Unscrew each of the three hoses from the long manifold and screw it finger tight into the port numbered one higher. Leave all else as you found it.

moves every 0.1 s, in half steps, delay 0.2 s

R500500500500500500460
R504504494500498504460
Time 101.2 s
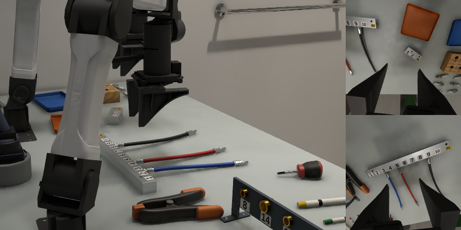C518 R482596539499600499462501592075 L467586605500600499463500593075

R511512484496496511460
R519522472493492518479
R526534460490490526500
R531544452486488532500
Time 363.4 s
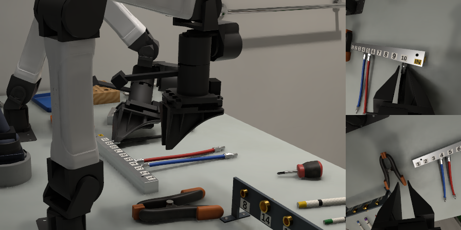C518 R498595496497600500463499593021 L467617564487580442455548575019

L493504505590500548500
L491506504560500533487
L494502501523502514500
L499500498492502497500
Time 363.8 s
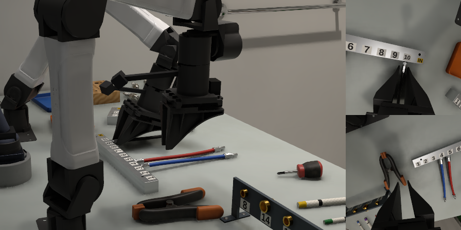C518 R498595496497600500463499593021 L467618565460592493450484585019

L502498495452502475500
L504496494413500455500
L503494492387500440500
L503492492384500437500
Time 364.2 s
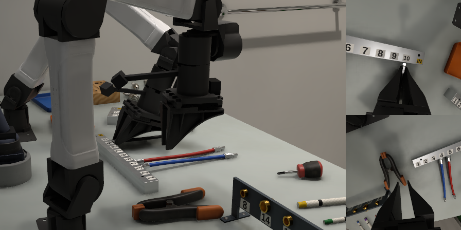C518 R498595496497600500463499593021 L467618565464592486450493586010

L503492492410500447500
L503494497441500464510
L506492498478502483509
L506492498507502501500
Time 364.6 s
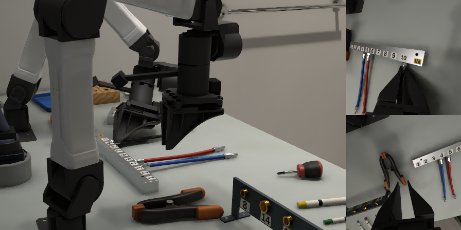C518 R498595496497600500463499593021 L468617564491574434457557570010

L502498499547500523500
L500506500585502542500
L500506500608502554500
L497506503615500559500
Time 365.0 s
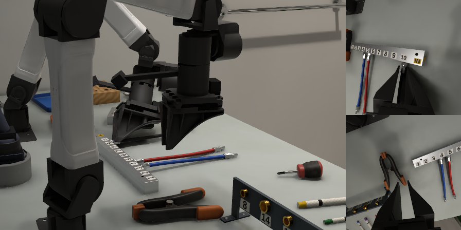C518 R498595496497600500463499593021 L468617564487580441455548575019

L492506506590500548500
L492508506560500533487
L492506501532502519500
hold
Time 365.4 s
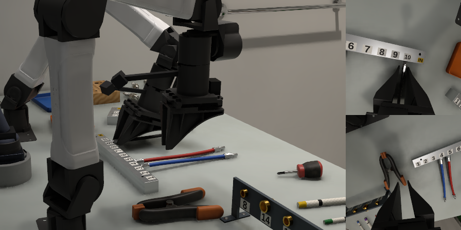C518 R498595496497600500463499593021 L468618565460592493450484585019

hold
hold
hold
L502500499495500498500
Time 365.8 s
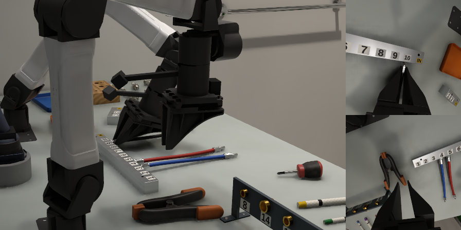C518 R498595496497600500463499593021 L467618565456590501451475584010

L504498498478500490500
L505496496444502472500
L506492493410500452500
L506490493389500439500
L505488496385500436500
L503490497410502447500
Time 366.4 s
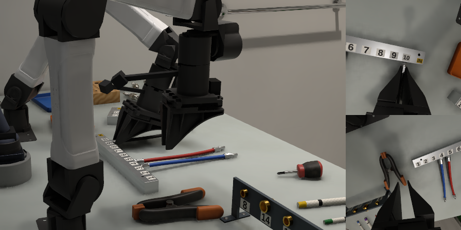C518 R498595496497600500463499593021 L467618565467592478449503586010

L503490497438502463510
L504490498477500482509
L505490496508500499500
L498498496547500523500
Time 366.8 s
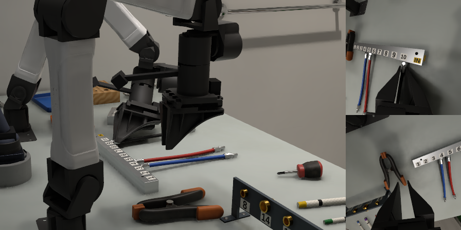C518 R498595496497600500463499593021 L468617565492572432459560568020

L494508501584502544500
L494508501609502556500
L494506502615502559500
L493506503592502547500
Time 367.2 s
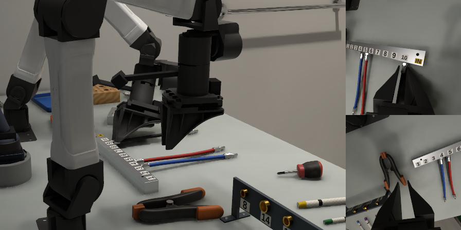C518 R498595496497600500463499593021 L468617564484583447454541578019

L493506503560502533487
L494504501523502512500
L498500496491500495500
L502500495450500476500
